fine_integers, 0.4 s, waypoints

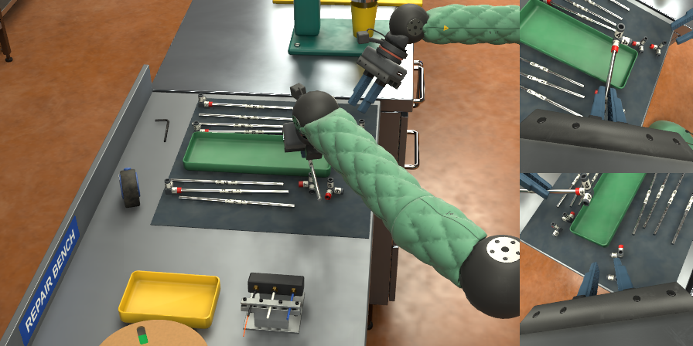R 881 432 975, 8 62 -78, 99 -13 0, 27. L 801 644 983, 50 -31 -81, -52 -86 1, 7. Camera -308 1536 1990, 66 -46 -60, -60 -80 -5
88071,43222,97530,-19592,-17232,-6829,2749,80137,64419,98336,27336,-7557,8830,707

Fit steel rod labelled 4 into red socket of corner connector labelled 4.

90054,42747,94787,-22993,-13827,-8069,2749,81710,72414,98230,29598,-1164,9467,6
